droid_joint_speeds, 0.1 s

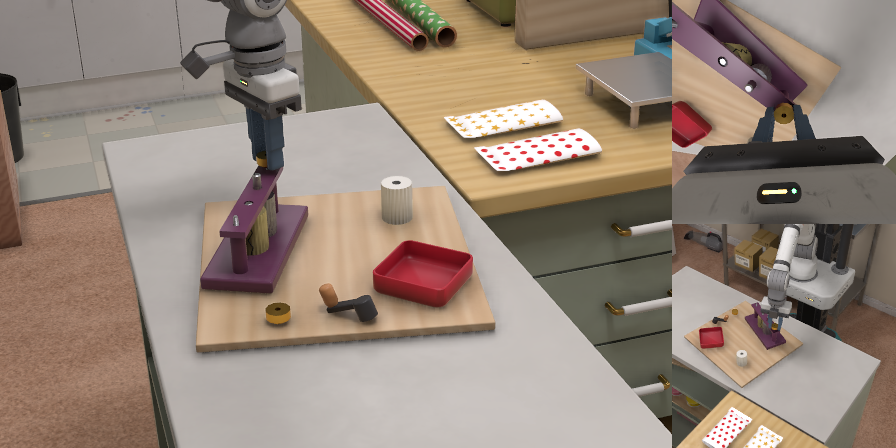R joints -17 27 89 0 63 0, 603 170 114, 1 0 -100, -29 96 0, 27. Torso joints 416. Camera 299 -1129 708, 26 85 -47, 95 -31 -4

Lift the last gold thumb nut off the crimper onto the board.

[-0.02, 0.00, -0.01, -0.04, 0.01, -1.85, 0.79, 0.000]
